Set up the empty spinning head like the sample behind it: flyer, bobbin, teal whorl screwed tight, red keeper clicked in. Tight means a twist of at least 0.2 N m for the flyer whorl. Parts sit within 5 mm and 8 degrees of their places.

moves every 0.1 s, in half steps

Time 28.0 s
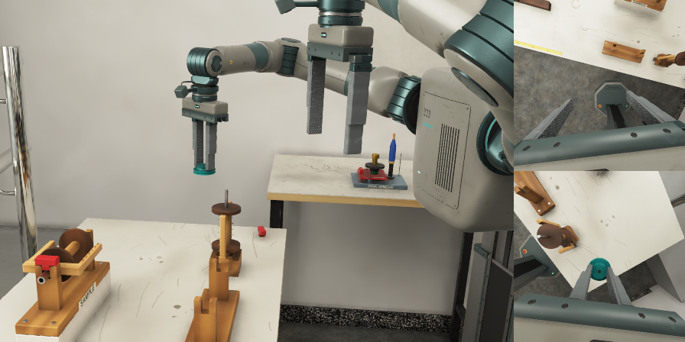C516 R469600596500600500428499569034e524533663 L530550462500600500470500595128e563508388

R545478364500472500500
R545484364500474500500e441472424
R544484368498474500500e443472421
R541486376498476500500e447474421
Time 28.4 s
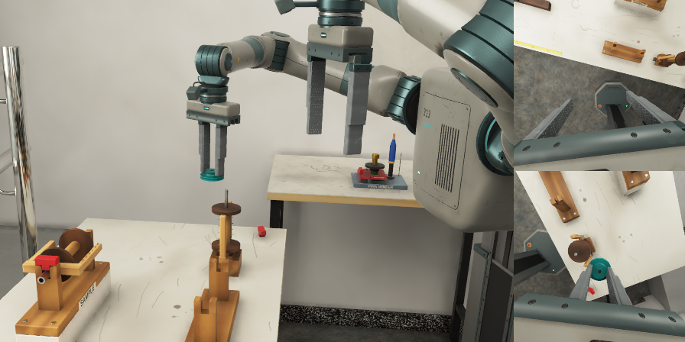C516 R476597574499600501418499557034e515528651 L530550462500600500470500595128e563508388

R533486397498480500500e456480430
R528490423498484500500
R518492448
R512494467498494500500
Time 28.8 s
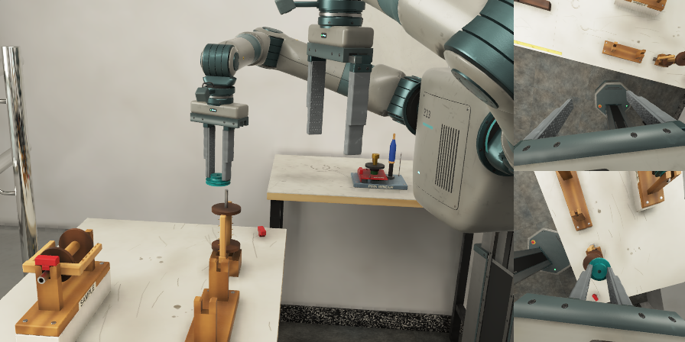C516 R480596561500600500413500550034e509525641 L530550462500600500470500595128e563508388

hold
hold
R502498498
hold
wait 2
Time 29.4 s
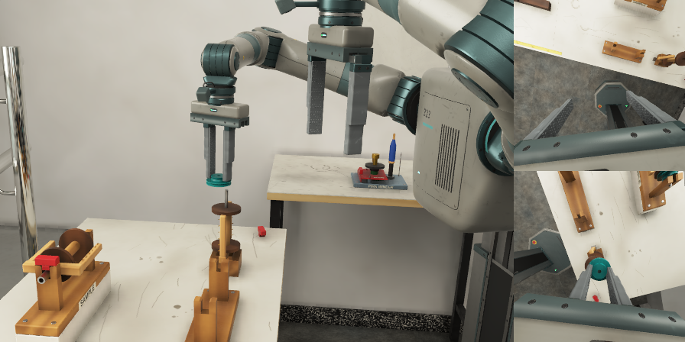C516 R480596559500600500413500549034e508525640 L530550462500600500470500595128e563508388

hold
R504500502
hold
hold
R502498500
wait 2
R511500505
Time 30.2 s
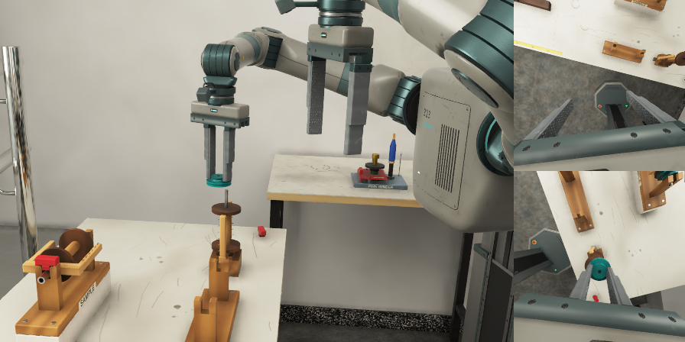C516 R480596560500600500413500549034e508525640 L530550462500600500470500595128e563508388

R521504509
R527510513
R527514511
R519518508
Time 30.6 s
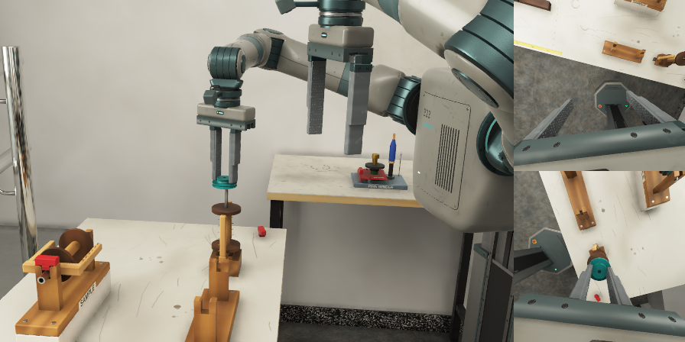C516 R484598561499600500413500549034e510526642 L530550462500600500470500595128e563508388

R511520505
R506520503
R504516500
hold
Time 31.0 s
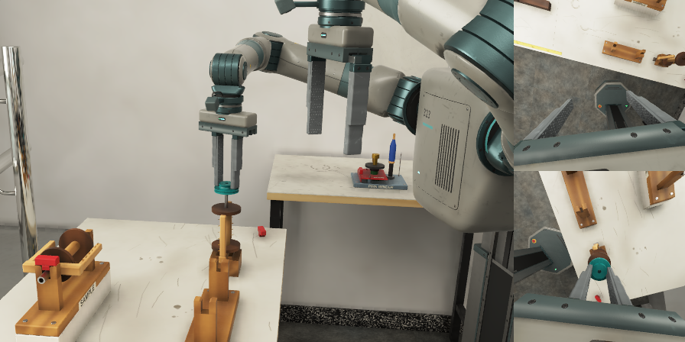C516 R485601562500600500413500549034e510528643 L530550462500600500470500595128e563508388

hold
R502500500
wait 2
R502510500
R502520500
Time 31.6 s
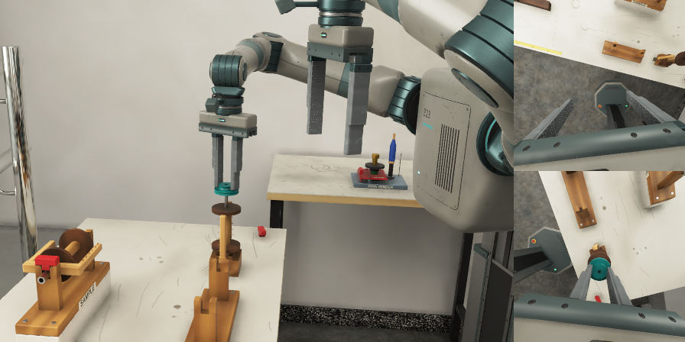C516 R485602562500600500413500549034e509529643 L530550462500600500470500595128e563508388

R502534498e493512493
R502538498
R504534500
R502524500500508500500
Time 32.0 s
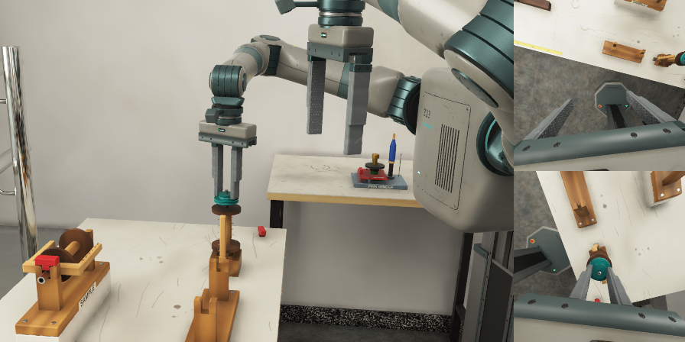C516 R485608562500600500413500549034e509531643 L530550462500600500470500595128e563508388

R504514500500546500500
R502506500500590500500
R502502500500624500500e499492496
R502502500500638500500
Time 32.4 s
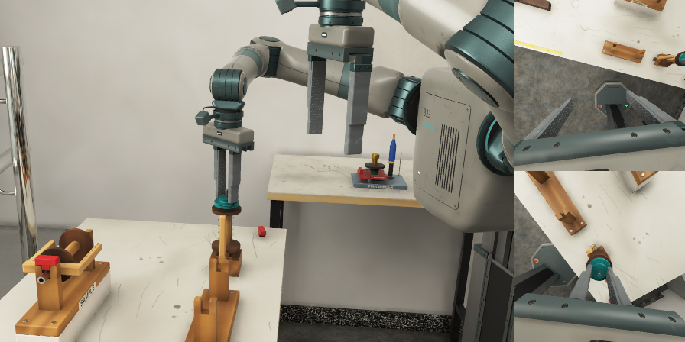C516 R485609562500600500438500579034e508531643 L530550462500600500470500595128e563508388

R502502500500644498500e499486494
R502502500498646498500
R502502500498646500500e500488496
R504502500500646500500
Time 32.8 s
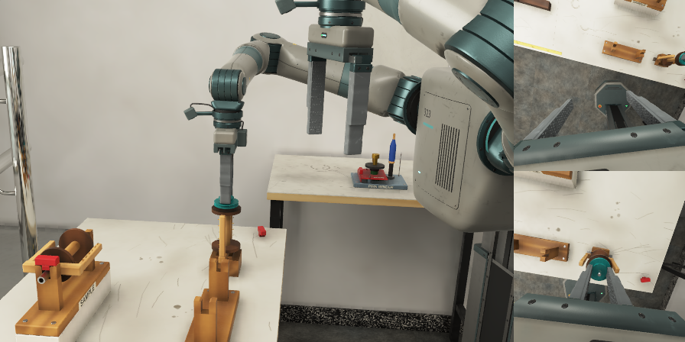C516 R485609562500600500515500599034e509529642 L530550462500600500470500595128e563508388

R504502500500646500500e501484494
R502502500498646500500
R502502500498646500500
R502502500498646500500e500490496
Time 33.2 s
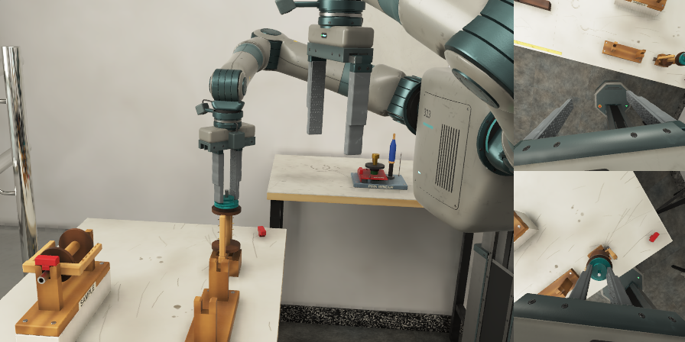C516 R485609562500600500583500556034e509526642 L530550462500600500470500595128e563508388

R502502500498646500500
R502502500498646500500e501484492
R502502500498646500500
R502502500500646500500
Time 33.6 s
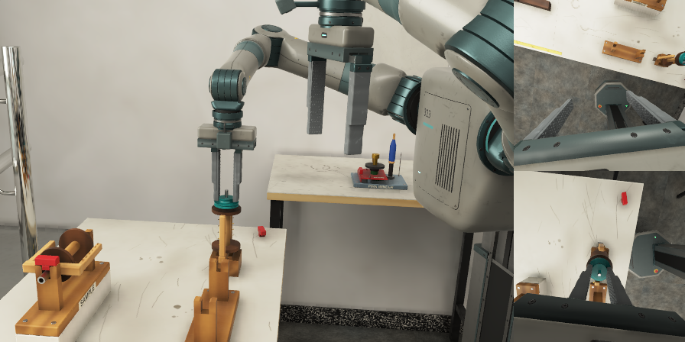C516 R485609562500600500597500476034e509524641 L530550462500600500470500595128e563508388

R504502500500646500500e501484494
R504502500500646500500
R504502500498646500500e503478492
R502500500498648500500
